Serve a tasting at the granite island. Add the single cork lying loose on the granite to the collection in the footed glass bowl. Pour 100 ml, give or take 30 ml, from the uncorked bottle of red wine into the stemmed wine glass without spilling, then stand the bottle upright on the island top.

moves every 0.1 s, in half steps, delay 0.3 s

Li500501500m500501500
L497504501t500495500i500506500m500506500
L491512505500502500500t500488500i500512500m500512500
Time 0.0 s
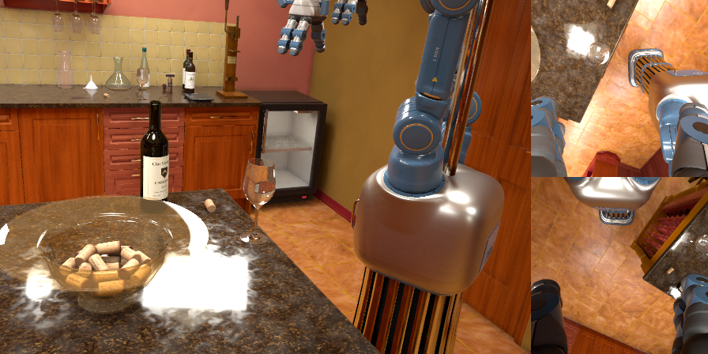C520 R563511616500600500442500418115t500428616i515570617m485570617e630490639 L526527546500600500557500582115t500572616i515429617m485429617e598490523

L480528512500506500500t500488500i500511500m500511500
L469546518500510500500t500490499i500511499m500511499
L461562523500512500500t500490499i500511499m500511499
L452574529500514500500t500489500i500511500m500511500
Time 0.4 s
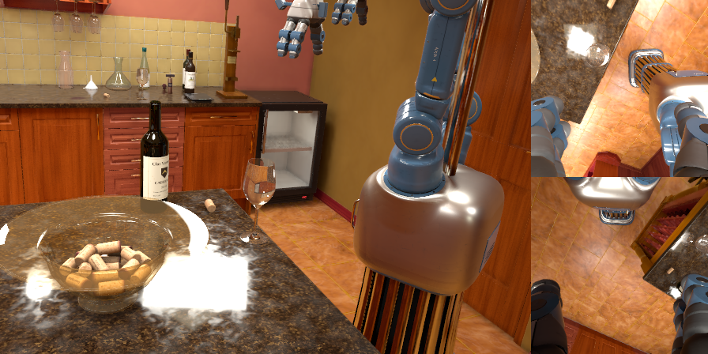C520 R563511616500600500443500418115t500428616i515570617m485570617e629490639 L525529547500600500558500581105t500565617i515438618m485438618e597490523

L447580531500516500500t500497500i500501500m500501500
L447582531499518502500t500492500i500507500m500507500
L450582530501518503500t500498500i500503500m500503500
L450582530502518501500t500495500i500505500m500505500
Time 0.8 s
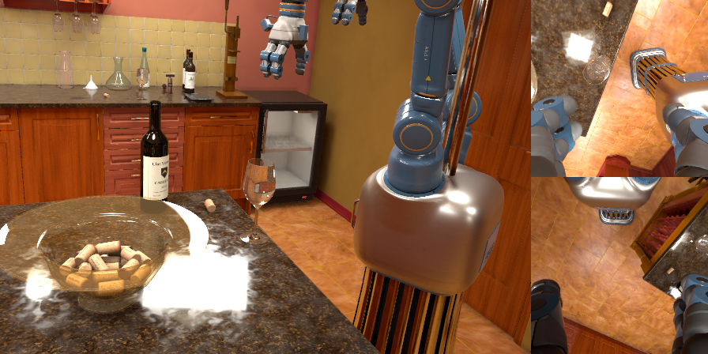C520 R563511616500600500443500418115t500428616i515570617m485570617e629490639 L515543552501600500566500575081t500553616i515449617m485449617e589490525

L450584528500516500500t500493500i500506500m500506500
L450586528500516500500t500483498i500513499m500513499
L452586529502516501500t500496500i500503500m500503500
L453584527501516503500t500503500i500498500m500498500
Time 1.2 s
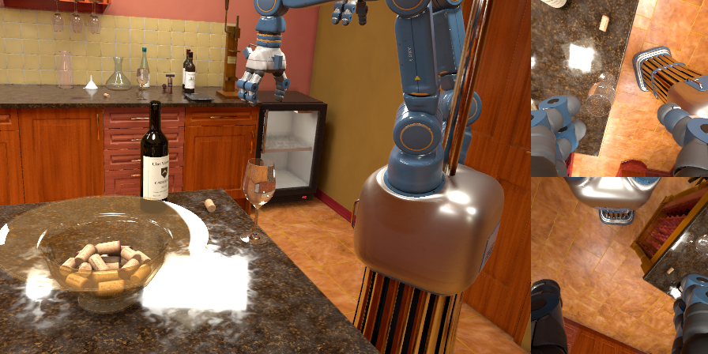C520 R563511616500600500443500418115t500428616i515570617m485570617e630490639 L505560558500600500575500566075t500550616i515453617m485453617e576492530

L456584526499518502500
L455586527499518502500i500496500m500496500
L455588527502516501500
L457586528502516501500
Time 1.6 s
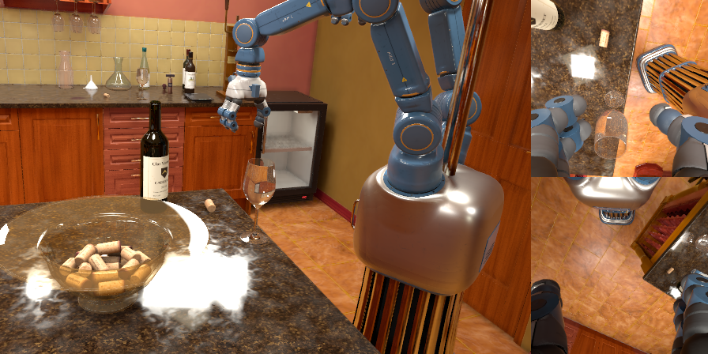C520 R563511616500600500443500418115t500428616i515570617m485570617e630490639 L495579564501600500582500557061t500542616i515459617m485459617e561497535

L457586526499516502500t500501500
L457586526499514502500
L463580524500514500500
L468570522502512501500
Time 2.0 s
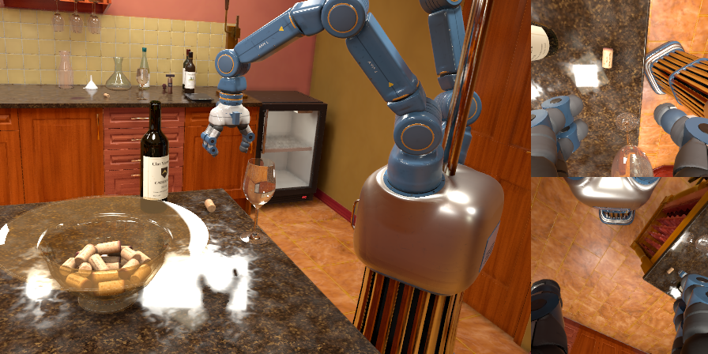C520 R563511616500600500443500418115t500428616i515570617m485570617e630490639 L483601571501600500590499544069t500546616i515455617m485455617e546507542

L474552518501508503500
L483532511499506502500
L494516504
hold
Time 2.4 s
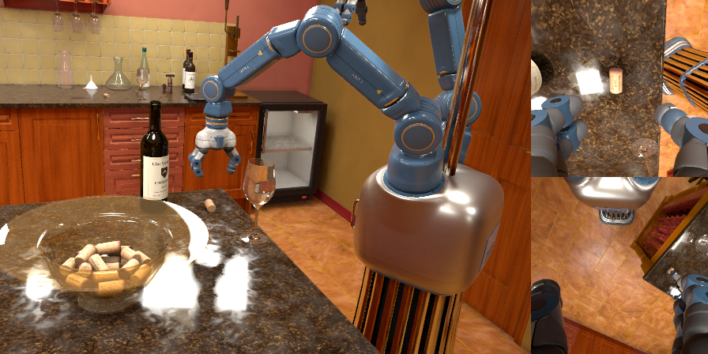C520 R563512617500600500443500418115t500428616i515570617m485570617e630490639 L475617577501600500594499535069t500547616i515455617m485455617e534519548

hold
hold
L500500500t500499500i500501500m500501500
L500506500t500494500i500506500m500506500
L503516499t500488500i500512500m500512500
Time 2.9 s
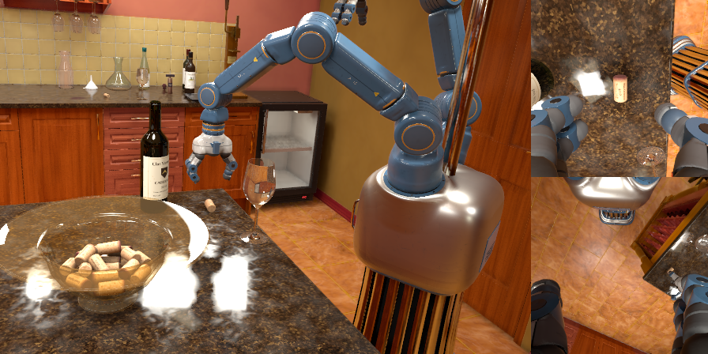C520 R563511616500600500443500418115t500428616i515570617m485570617e629490639 L474621578500600500594500533069t500547616i515455617m485455617e531523550

L503532497500502500500t500488500i500512500m500512500
L504548495500504500500t500489500i500511500m500511500
L504556495t500493498i500505499m500505499
L503558497500502500500t500498500i500502500m500502500e482532497
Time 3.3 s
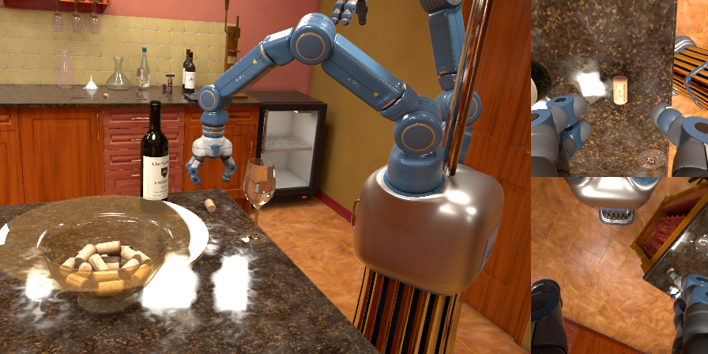C520 R563511616500600500443500418115t500428616i515570617m485570617e629490639 L474623578500600500594500533057t500540616i515461617m485461617e531524550

L503548499t500497499i500502499m500502499
L503536499t500489497i500509498m500509498
L503526499t500499500i500502500m500502500
L503518499t500496499i500503499m500503499
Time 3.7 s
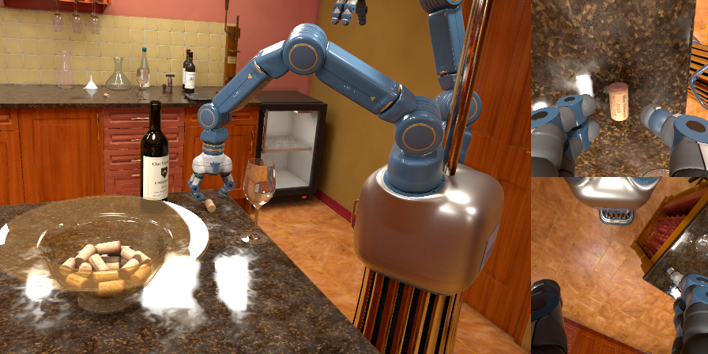C520 R563511617500600500443500418115t500428616i515570617m485570617e630490639 L474636577500600500595500531042t500533615i515468617m485468617e527530550

L500508500t500504502i500498501m500498501
hold
hold
hold
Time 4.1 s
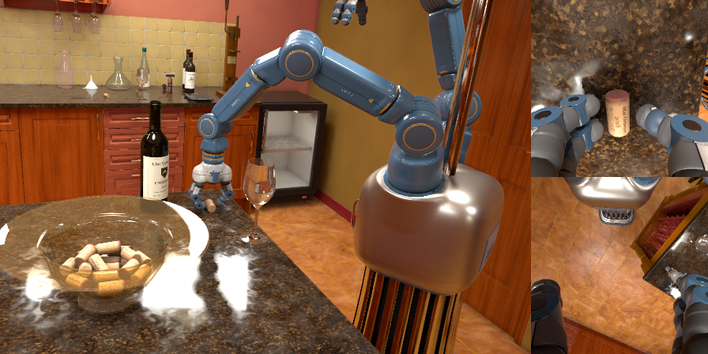C520 R563511617500600500443500418115t500428616i515570617m485570617e630490639 L475641577500600500595500531033t500528615i515472616m485472616e525534551

hold
Lt500497500i500502500m500502500
L501502498t500495500i500504500m500504500
Lt500494500
Lt500494500i500504500m500504500
L502500501t500494500i500505500m500505500
